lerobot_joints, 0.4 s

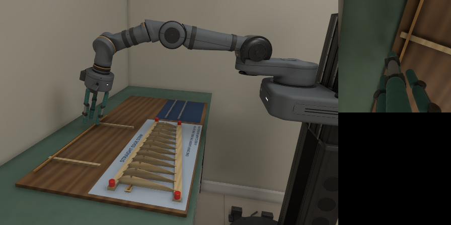R joints -5 -5 74 35 -20 65 24, 801 112 859, 26 1 -97, -48 -86 -14, 38. Torso joints 770. Base. Camera 331 941 1224, 18 -92 -34, -98 -20 4
{"j1.pos": -5.2, "j2.pos": -5.4, "j3.pos": 74.5, "j4.pos": 35.4, "j5.pos": -20.3, "j6.pos": 64.8, "j7.pos": 24.4, "grip.pos": 30, "t1.pos": 770.4, "forward.pos": 0.0, "left.pos": 0.0, "turn_left.pos": 0.0}

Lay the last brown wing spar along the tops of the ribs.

{"j1.pos": -5.5, "j2.pos": -5.1, "j3.pos": 77.1, "j4.pos": 34.1, "j5.pos": -19.8, "j6.pos": 63.1, "j7.pos": 25.0, "grip.pos": 30, "t1.pos": 770.3, "forward.pos": 0.0, "left.pos": 0.0, "turn_left.pos": 0.0}
